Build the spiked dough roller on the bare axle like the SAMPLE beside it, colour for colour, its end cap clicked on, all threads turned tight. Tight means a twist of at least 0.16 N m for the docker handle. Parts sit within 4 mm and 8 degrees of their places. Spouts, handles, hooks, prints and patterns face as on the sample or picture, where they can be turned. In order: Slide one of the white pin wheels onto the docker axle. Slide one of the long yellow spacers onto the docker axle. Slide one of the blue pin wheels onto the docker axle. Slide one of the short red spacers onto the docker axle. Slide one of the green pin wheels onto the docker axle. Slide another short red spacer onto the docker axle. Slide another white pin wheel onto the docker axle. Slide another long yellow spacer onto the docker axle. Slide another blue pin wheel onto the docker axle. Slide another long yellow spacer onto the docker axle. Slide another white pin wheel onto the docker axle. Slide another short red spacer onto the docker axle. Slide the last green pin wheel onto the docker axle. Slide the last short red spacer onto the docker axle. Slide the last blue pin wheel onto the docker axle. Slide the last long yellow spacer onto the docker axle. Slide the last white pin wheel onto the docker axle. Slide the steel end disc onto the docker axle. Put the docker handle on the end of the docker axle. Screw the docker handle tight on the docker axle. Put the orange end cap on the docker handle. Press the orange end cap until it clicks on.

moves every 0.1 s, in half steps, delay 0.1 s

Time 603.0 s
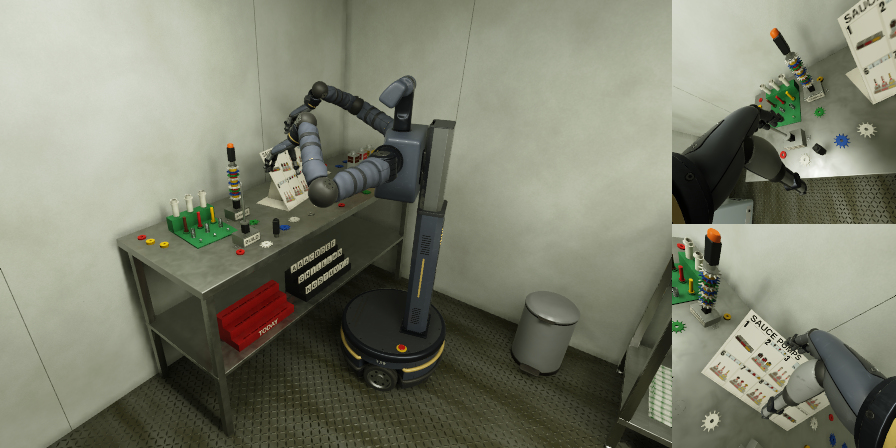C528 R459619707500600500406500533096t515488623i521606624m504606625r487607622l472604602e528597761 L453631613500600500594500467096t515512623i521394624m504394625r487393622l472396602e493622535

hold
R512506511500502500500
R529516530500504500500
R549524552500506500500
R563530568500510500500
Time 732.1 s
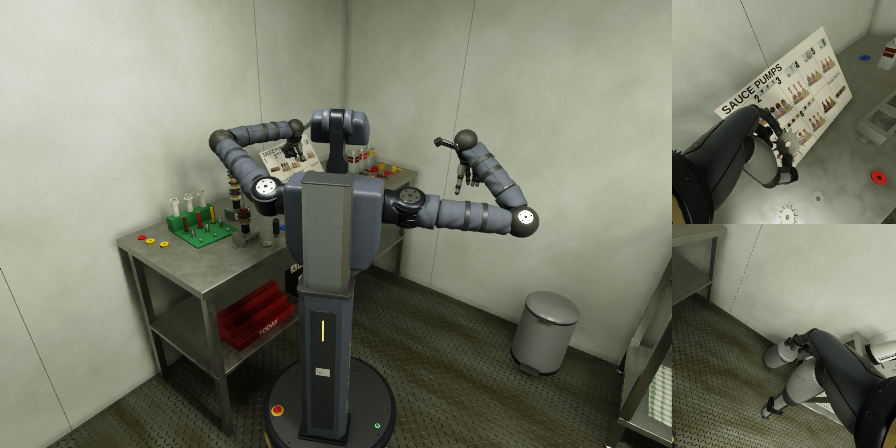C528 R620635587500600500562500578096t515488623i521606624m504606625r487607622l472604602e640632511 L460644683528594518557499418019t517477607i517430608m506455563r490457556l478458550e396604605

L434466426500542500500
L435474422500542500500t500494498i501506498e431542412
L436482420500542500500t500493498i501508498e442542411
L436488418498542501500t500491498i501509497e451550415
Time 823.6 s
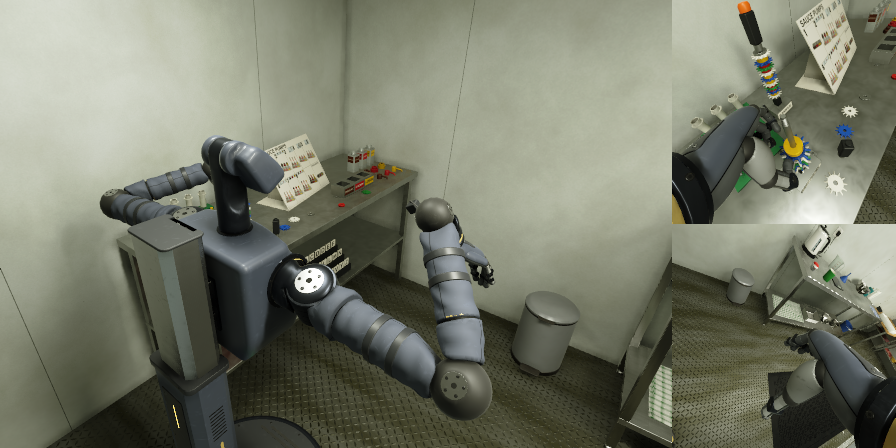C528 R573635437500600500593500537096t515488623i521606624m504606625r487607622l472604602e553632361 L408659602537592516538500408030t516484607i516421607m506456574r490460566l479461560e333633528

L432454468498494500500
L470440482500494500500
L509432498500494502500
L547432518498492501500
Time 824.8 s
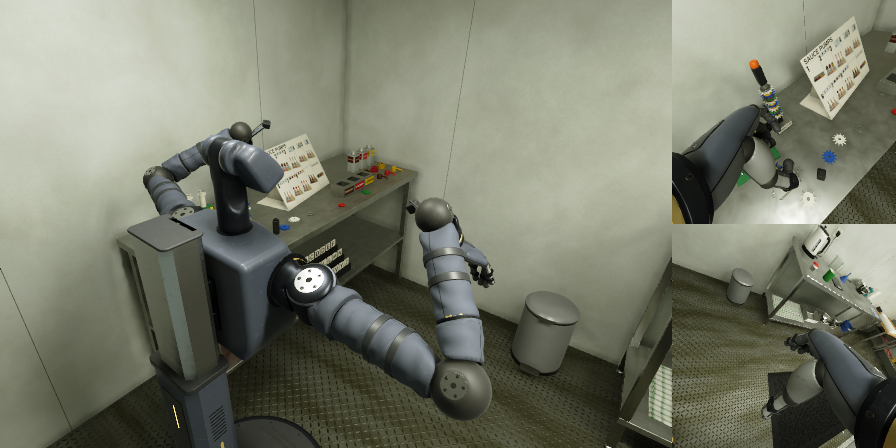C528 R573635437500600500593500537096t515488623i521606624m504606625r487607622l472604602e553632361 L429631614531593521558500418030t516484607i516421608m506456574r490460566l479461560e360621557

L573542564500486502500
L562558563500486500500
L553572561500486500500
L541582556500486502500e556518516
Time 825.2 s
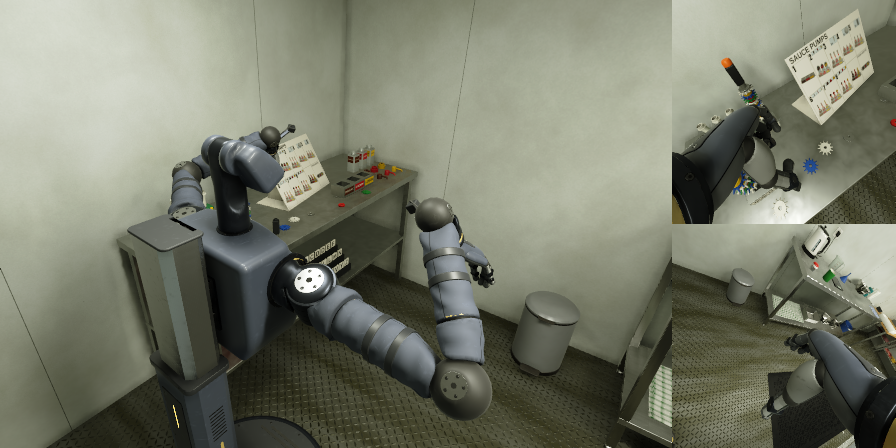C528 R573635437500600500593500537096t515488623i521606624m504606625r487607622l472604602e553631361 L446640628527594523566499425030t516484607i516421608m506456574r490460566l479461560e379621566

L532590552500486502500e552520513
L525594548500488500500e548532512
L518598544500488500500e545538509
L512602540500488500500e542536506
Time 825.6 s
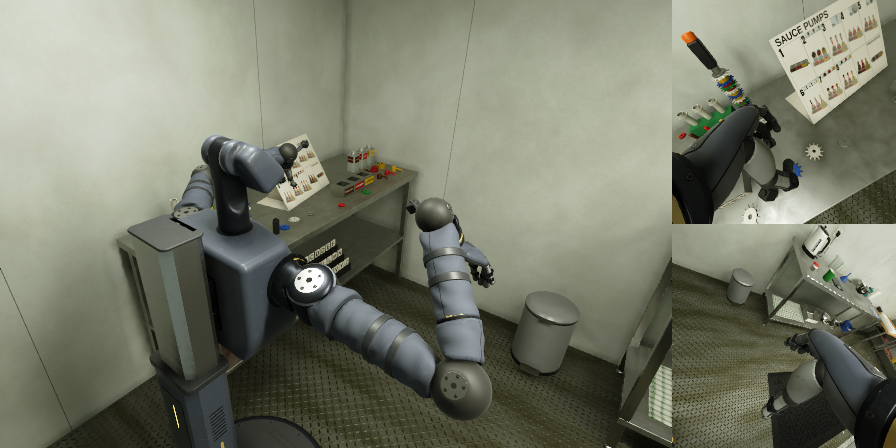C528 R573635437500600500593500537096t515488623i521606624m504606625r487607622l472604602e553631361 L454659639523594524574499432030t516484607i516421608m506456574r490460566l479461560e392626569

L510602535500490500500e542538505
L510602534500492500500e541542500
L507598529500492500500e542540498
L505578520500494500500
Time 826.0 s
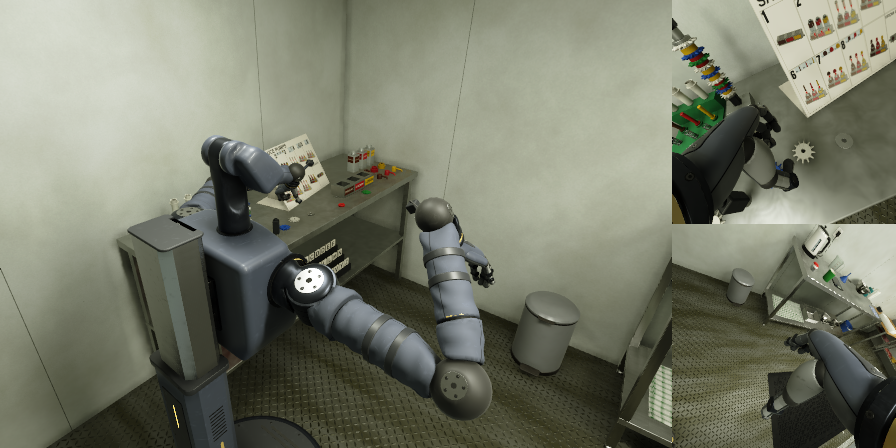C528 R573635437500600500593500537096t515488623i521606624m504606625r487607622l472604602e553631361 L457682648521594526579499438030t516484607i516421608m506456574r490460566l479461560e402635570

L503552513502496500500
L500530506
L501514502500498500500
L500506502
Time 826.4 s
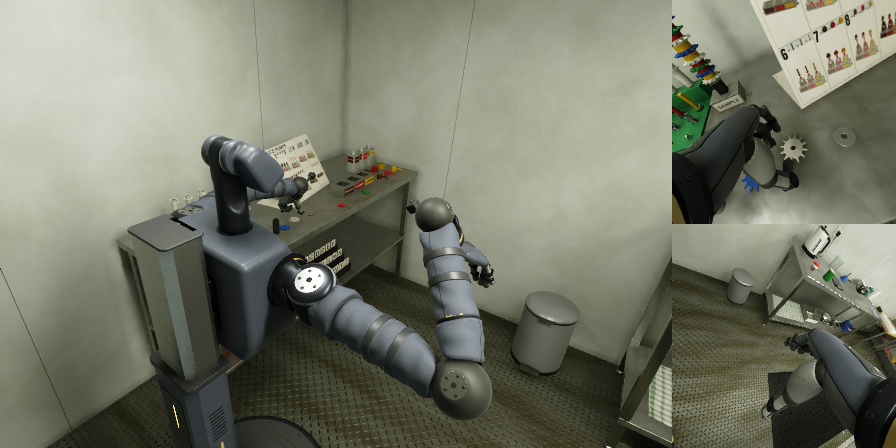C528 R573635437500600500593500537096t515488623i521606624m504606625r487607622l472604602e553631361 L458695651520594527581500441030t516484607i516421608m506456574r490460566l479461560e408641570

hold
hold
hold
hold
L496514501500502500500
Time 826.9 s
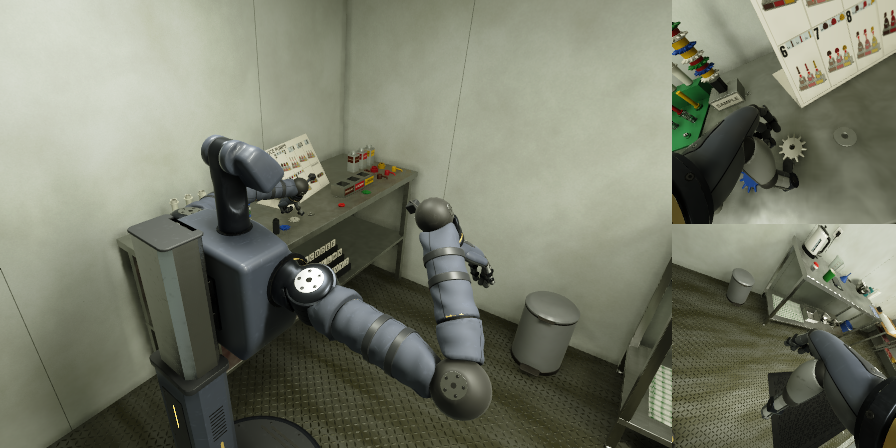C528 R573635437500600500593500537096t515488623i521606624m504606625r487607622l472604602e553631361 L458696651519594527581500442030t516484607i516421608m506456574r490460566l479461560e409641569

L491532504
L491542504
L495542503
L498532501
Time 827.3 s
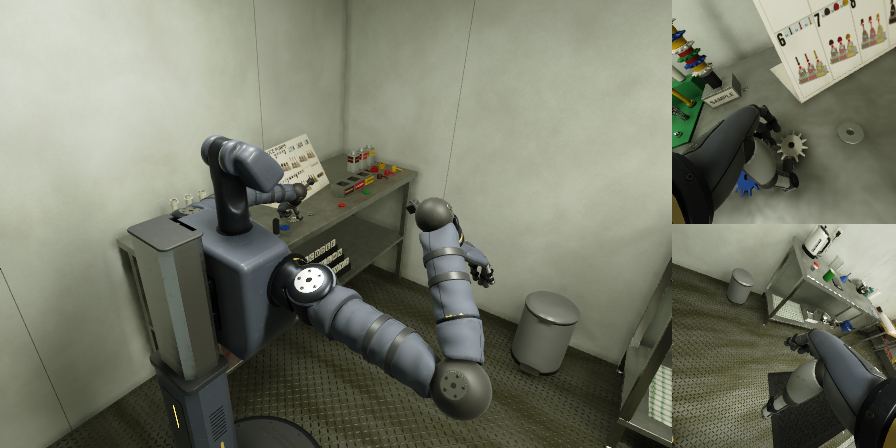C528 R573635437500600500593500537096t515488623i521606624m504606625r487607622l472604602e553631361 L456703652520594526581500441030t516484607i516421608m506456574r490460566l479461560e409644569

L498522500
L500510500
hold
L500502500500500502500t500501500
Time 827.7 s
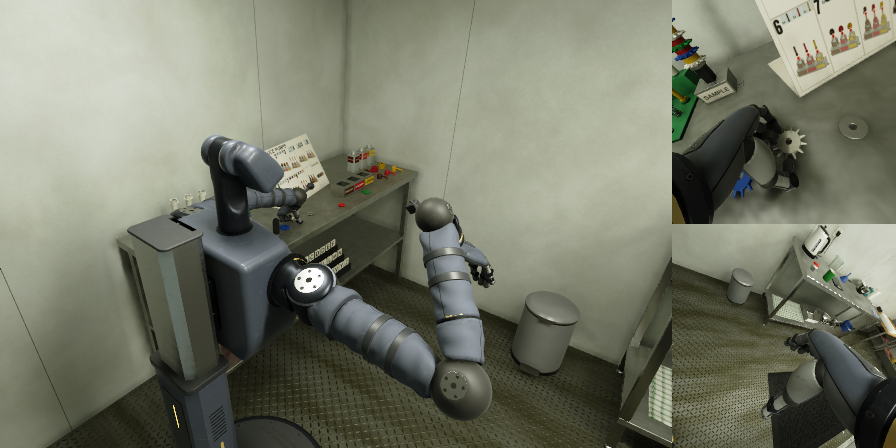C528 R573635437500600500593500537096t515488623i521606624m504606625r487607622l472604602e553631361 L456707652520594526581500441030t516484607i516421608m506456574r490460566l479461560e410646569

hold
hold
Lt500495500i501508500
Li501510500
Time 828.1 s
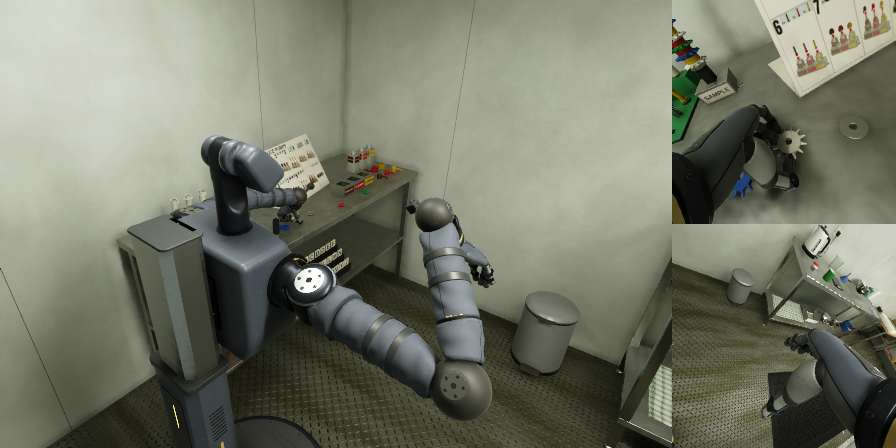C528 R573635437500600500593500537096t515488623i521606624m504606625r487607622l472604602e553631361 L456707652519595526581500441030t516484607i516422608m506456574r490460566l479461560e411646569

Li500505500
Lt500497499i500503499
Lt501488496i502511495m500500497r500500498l500499498
Lt502479493i504519491r500500497l501500497
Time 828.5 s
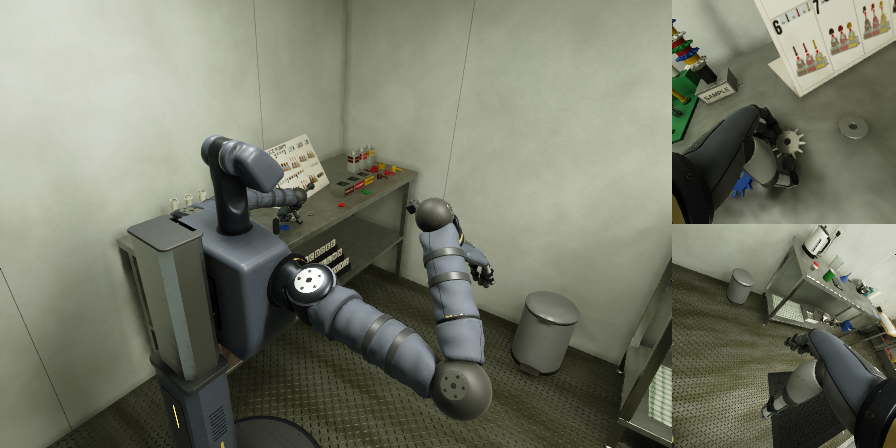C528 R573635437500600500593500537096t515488623i521606624m504606625r487607622l472604602e553631361 L456707652519595526581500441024t516481607i517428607m506456574r490460566l479461560e411646569

Lm500500497l501499497
Lt500480494i503519491m500500497r500500497l501499497
L500502500t500481494i502518492m500500497r500500497
Lt500479492i503520491m500500497l500500498
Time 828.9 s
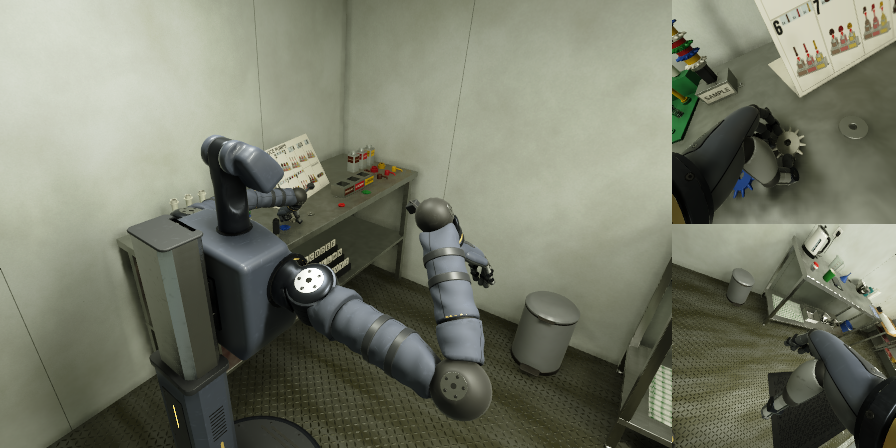C528 R573635437500600500593500537096t515488623i521606624m504606625r487607622l472604602e553631361 L456707652519595526581500441019t518477606i517430606m506456570r490460562l479460556e411646569

Li504520492m500500497r500500497l500500498
L500492500t500481493i503518493m500500497l500500498
L502472499500502500500t500483494i503517493m500500497r500499497l500499498
L511446490500506500500t500485494i502515494m500500497l500499498e482470506
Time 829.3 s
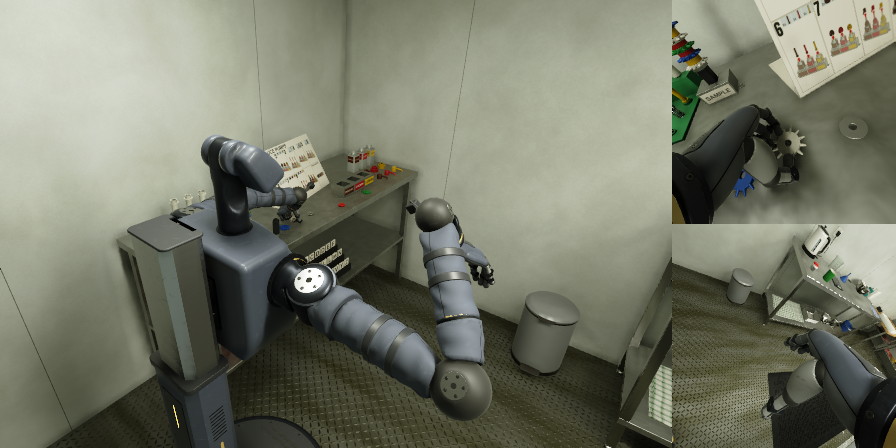C528 R573635437500600500593500537096t515488623i521606624m504606625r487607622l472604602e553632361 L456705652519595526581500441019t519477607i517431607m506456566r490460559l479460553e410646569

L520424476500512500500t499490495i502510496m500500497r500499497l500499498e473458508
L523410467500518500500t498495497i501505498m500500497l500499498
L520406464500520500500m500499498r499499498
L509404463500524500500
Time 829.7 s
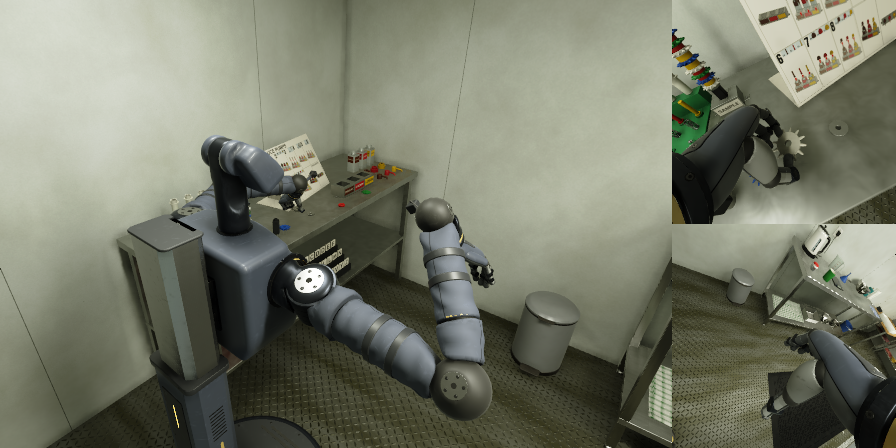C528 R573635437500600500593500537096t515488623i521606624m504606625r487607622l472604602e553632361 L460688646522594524574500433019t519478607i517431607m506456562r491459556l478458551e404638570

L499402463500526500500t498494497i501506498r499498500
Re500500500 L487402464500528500500t498493497i501507498m500499501e440460493
L476404465498530500500t498492497i501508497e436462490
L463408468498530500500t499491497i502509497e430468484
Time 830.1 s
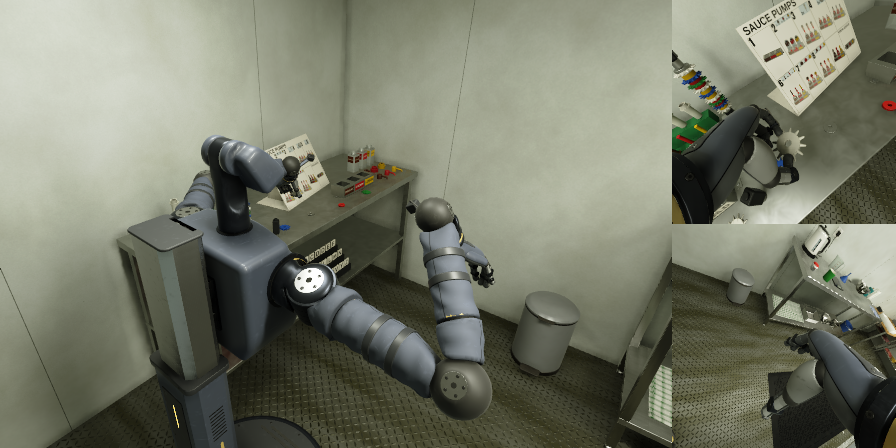C528 R573635437500600500593500537096t515488623i521606624m504606625r487607622l472604602e553632361 L459666638526594520559501419020t518477607i517430608m506455562r490457556l478458550e392630569

L452412469500532500500
L442418469500532500500
L436424469498532500500i501509497
L427432471498532500500
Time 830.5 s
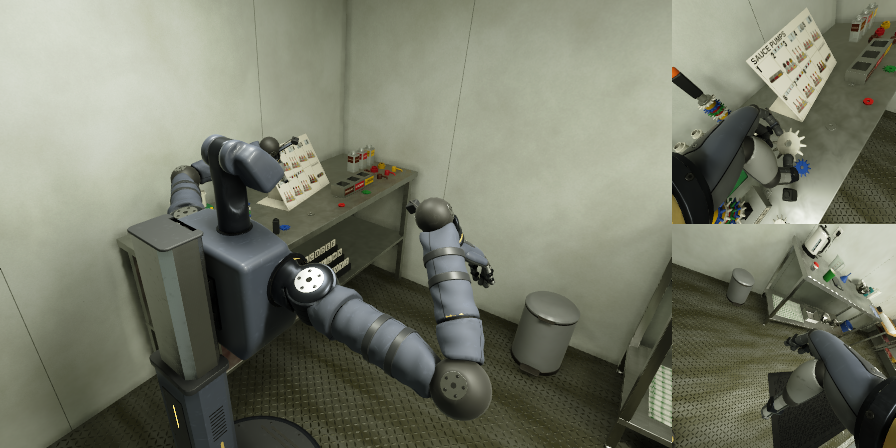C528 R573635437500600500593500537096t515488623i521606624m504606625r487607622l472604602e553631361 L448647630530595513538501407020t518477607i518430608m506455563r490457556l478458550e376624565

L421440472500532500500
L415450468500532500500
L410460465498530500500
L406470464498528500500t499494497i501506498
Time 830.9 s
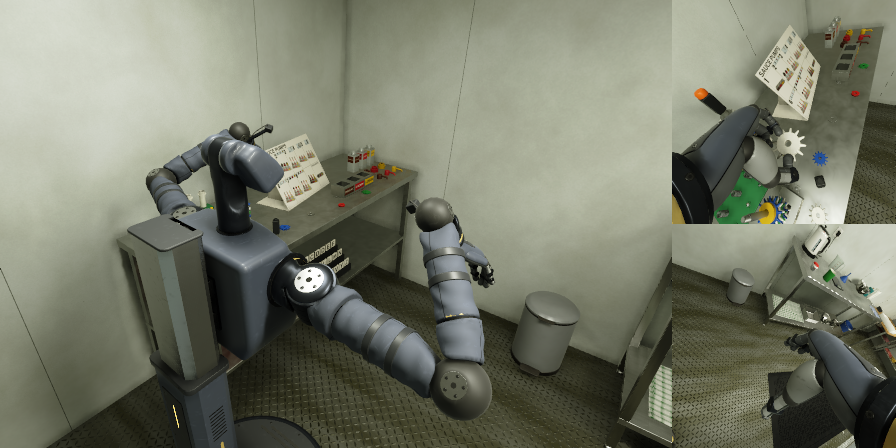C528 R573635437500600500593500537096t515488623i521606624m504606625r487607622l472604602e553631361 L430635623532595505514500401020t518478607i517430608m506455563r490457556l478458550e359624556

L405484459500526500500t498497498i500504499
L411500453500524500500m500501501r500500501l500500501
L417516446500522500500
L435526448500518502500i501504498e444522434
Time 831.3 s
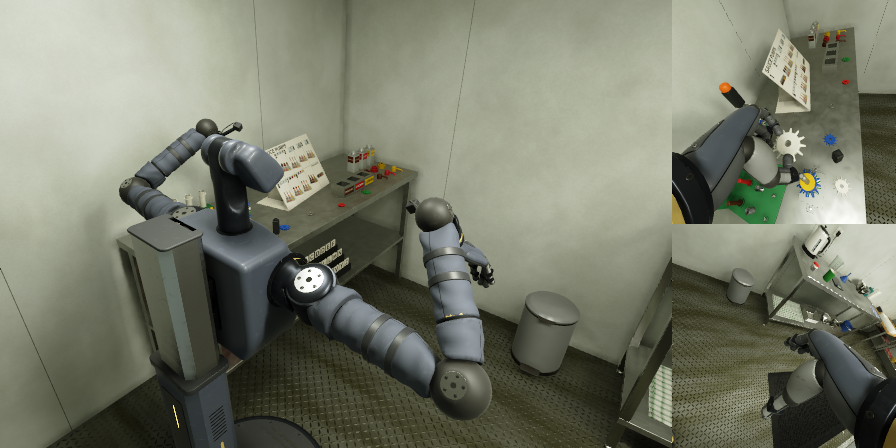C528 R573635437500600500593500537096t515488623i521606624m504606625r487607622l472604602e553631361 L410633613533594499495501400020t518477607i517430608m506455563r490457556l478458551e343627543

L458526461498512501500e463518451
L477520476498506500500i501505498e481512468
L489512487t499496498e490508481
L496506493500502500500i501506498m500500499r500500499e496504491
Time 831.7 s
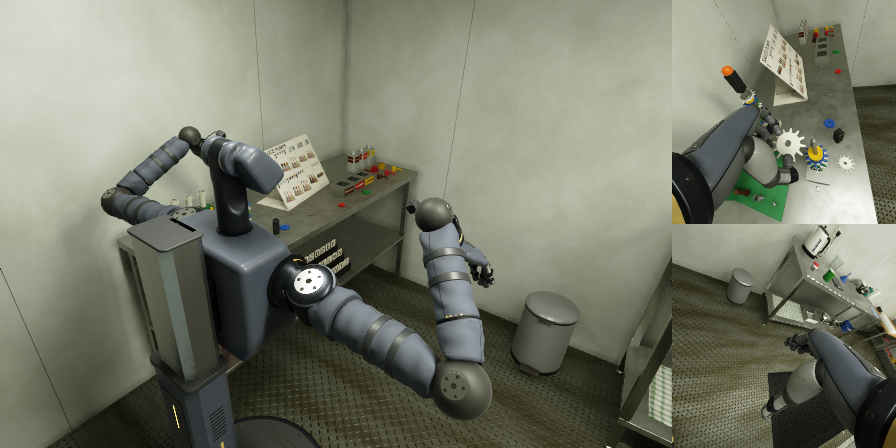C528 R573635437500600500593500537096t515488623i521606624m504606625r487607622l472604602e553632361 L401638605532595496487500401020t518477607i517430608m506455564r490457557l478458551e334631531

Lt499495498e502502499
hold
hold
hold
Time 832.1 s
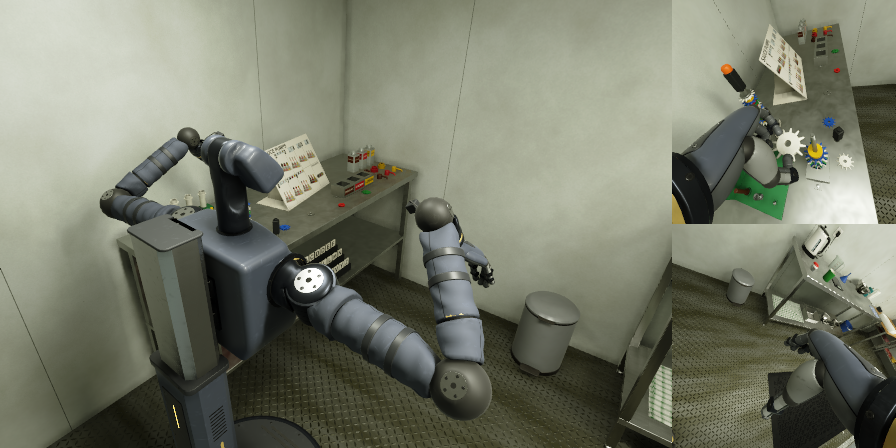C528 R573635437500600500593500537096t515488623i521606624m504606625r487607622l472604602e553632361 L401638605532595496486500401020t518477607i517430608m506455563r490457556l478458551e334632530

hold
hold
L521500499498500500500
L542500498
L548500498498498500500
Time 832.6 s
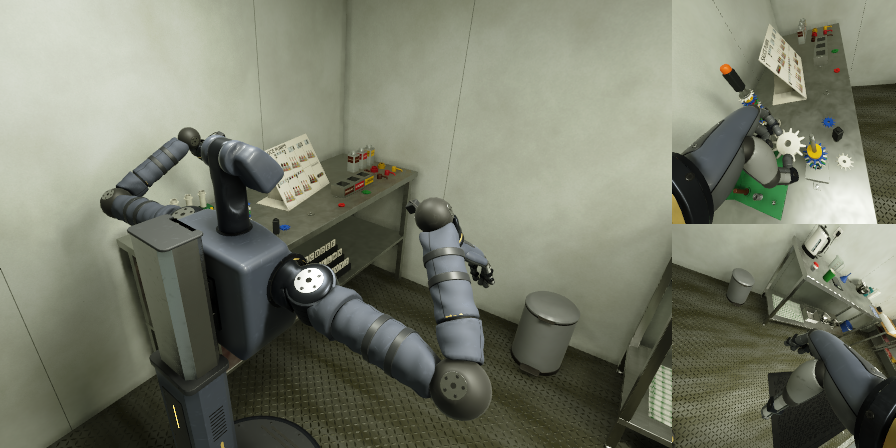C528 R573635437500600500593500537096t515488623i521606624m504606625r487607622l472604602e553632361 L402638604533594495486500401020t518477607i517430608m506456563r490457556l478458551e334632531

L544502499499498498500
L527508501
L508516500
L500522498498500500500
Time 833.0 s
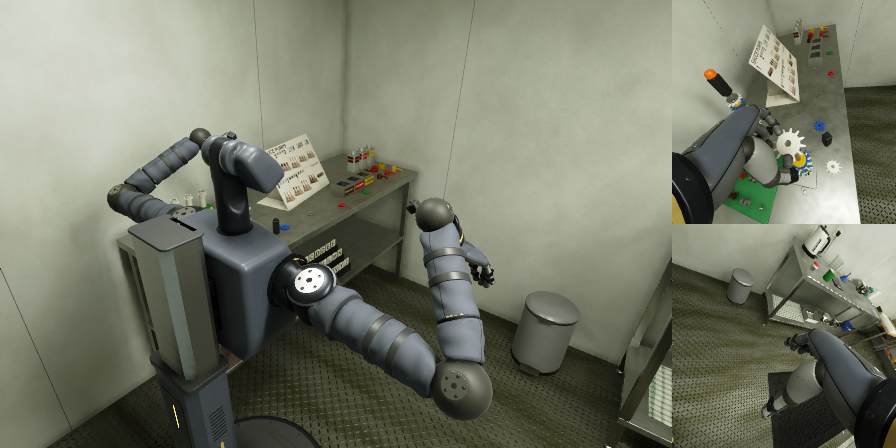C528 R573635437500600500593500537096t515488623i521606624m504606625r487607622l472604602e553632361 L411639604533594495487499401020t518477607i517430608m506456563r490457556l478458551e337630535

L500524498
L500526500
L500524500
L500514500
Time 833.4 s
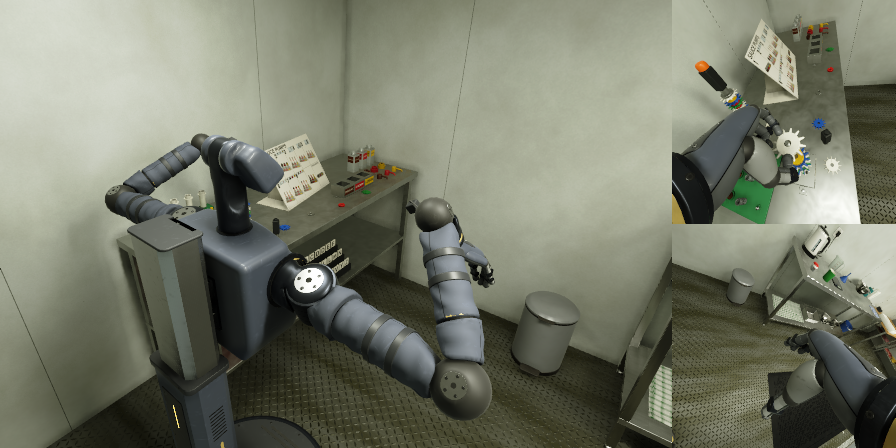C528 R573635437500600500593500537096t515488623i521606624m504606625r487607622l472604602e553632361 L412644604534594494487498401020t518477607i517430608m506456563r490457556l478458551e336631534

hold
hold
hold
L498520500
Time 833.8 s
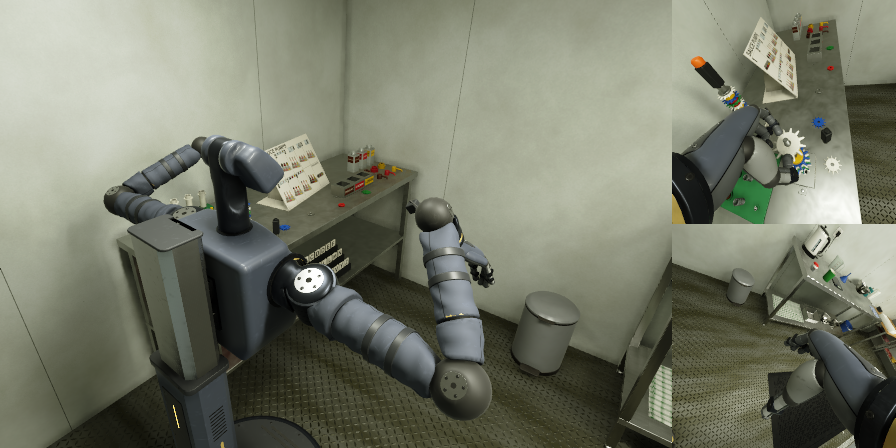C528 R573635437500600500593500537096t515488623i521606624m504606625r487607622l472604602e553632361 L412646604534594494487498401020t518477607i517430608m506456563r490457556l478458551e335631533

L498542500
L500554500
L500556500
L500542500
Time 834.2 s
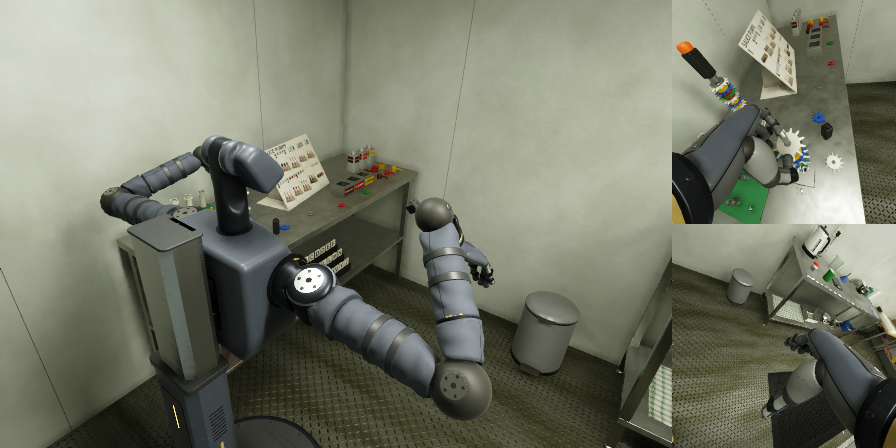C528 R573635437500600500593500537096t515488623i521606624m504606625r487607622l472604602e553632361 L411656604534594494487498401020t518477607i517430608m506456563r490457556l478458551e334631531

L500526500
L500514500
hold
hold
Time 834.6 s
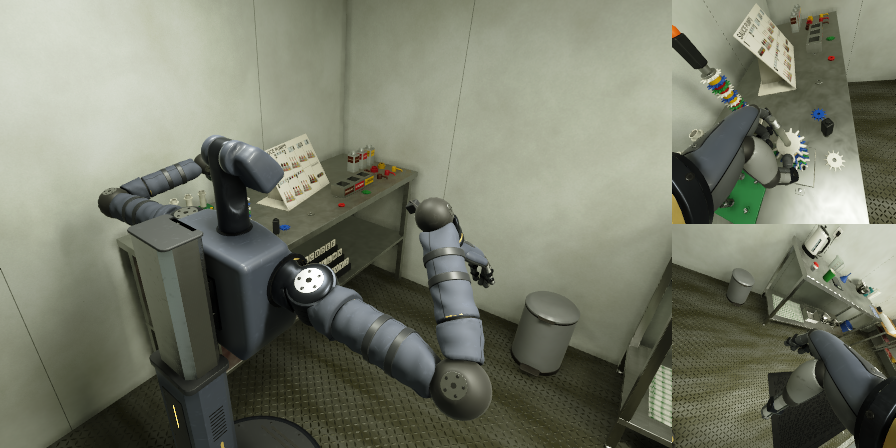C528 R573635437500600500593500537096t515488623i521606624m504606625r487607622l472604602e553632361 L411661604534594494487498401020t518477607i517429608m506456563r490457556l478458551e333631529

hold
Lt500498499i501503499
Lt500501500i500499500
Lt500502500i500498500
Lt499503500i499497500
Lt498504500i499496500
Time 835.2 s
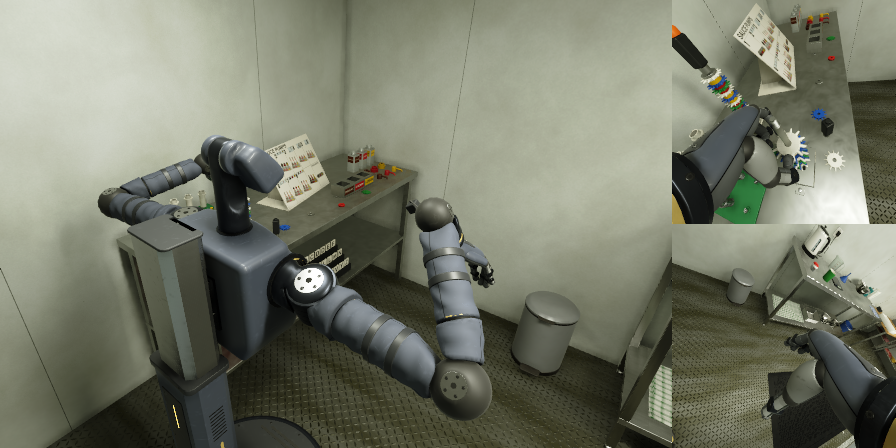C528 R573635437500600500593500537096t515488623i521606624m504606625r487607622l472604602e553632361 L411661604534594494487498401022t518479607i517428608m506456563r490457556l478458551e333631529

Lt499504500i499496500
Lm500501503r500501502l500501502
Lt500501500m500501507r500503504l500501503
Lm500502507r500502506l501502505
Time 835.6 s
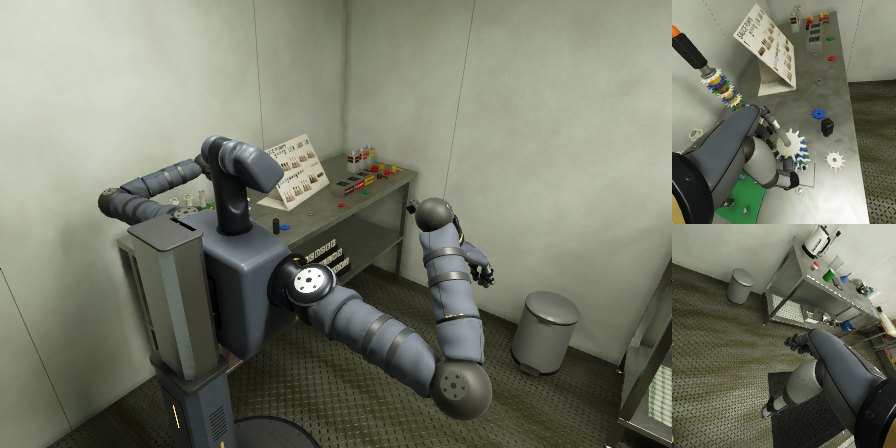C528 R573635437500600500593500537096t515488623i521606624m504606625r487607622l472604602e553632361 L411661604534594494487498401028t517483607i516424608m506456564r490458557l478459552e333631529

Lt499500500m500500506r500500504l501500503
Lm500500505r500500503l501501505
Lm500499504r500500502l501501503
Li500499500r500500502l501501503
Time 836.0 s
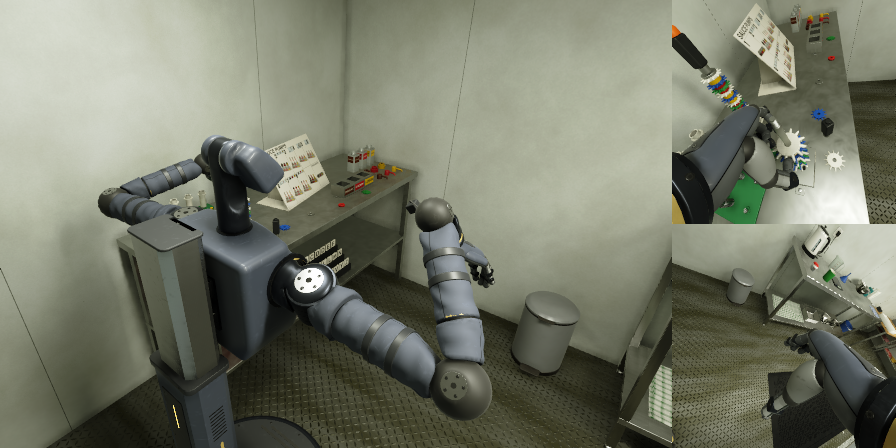C528 R573635437500600500593500537096t515488623i521606624m504606625r487607622l472604602e553632361 L411661604534594494487498401028t516483607i516424608m506457572r490459563l478460558e333631529

L496490501t500502501i500498500r500500502
L489474501r500500502l500500501
L468468502t500501500
L441474506500498500500e488512474
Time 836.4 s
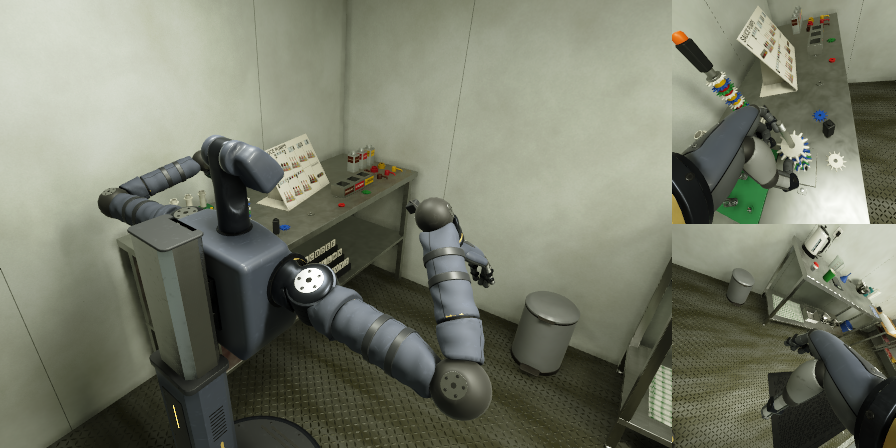C528 R573635437500600500593500537096t515488623i521606624m504606625r487607622l472604602e553632361 L410657604534594494487498401031t516485607i516422608m506456574r490459565l479461560e333631529

L420484506500488500500
L406494505500474498500
L401508500500466498500
L402520496502462499500
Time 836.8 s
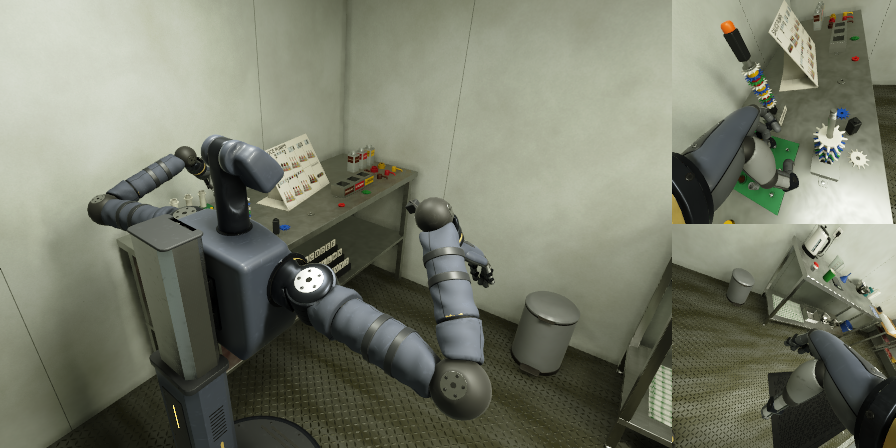C528 R573635437500600500593500537096t515488623i521606624m504606625r487607622l472604602e553631361 L391655606535594499501498400030t516484607i516422608m506456574r490459566l479461560e329633521

L405530490502462500500e480512439
L406536487500462500500e483514438
L409540485500462498500e485510436
L411542484500462498500e489510439
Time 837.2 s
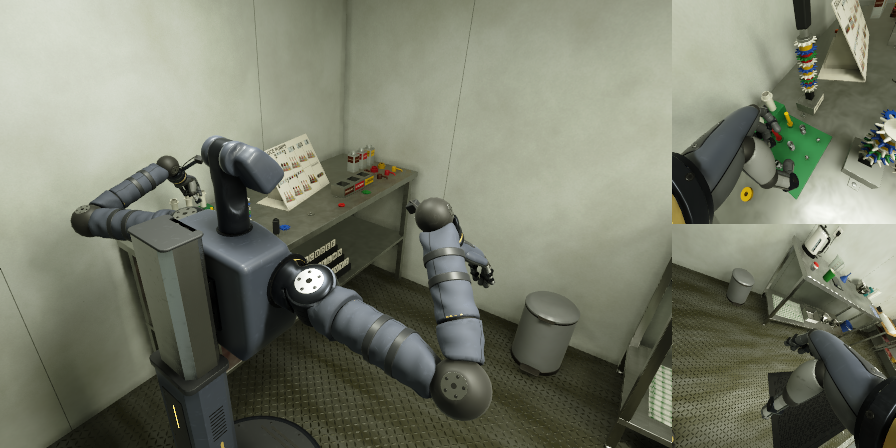C528 R573635437500600500593500537096t515488623i521606624m504606625r487607622l472604602e553632361 L370662604535593510530499405030t516484607i516422608m506456574r490459566l479461560e324636507

L412546482502462499500
L414546482502462499500
L415548485500462500500
L414548489500464500500
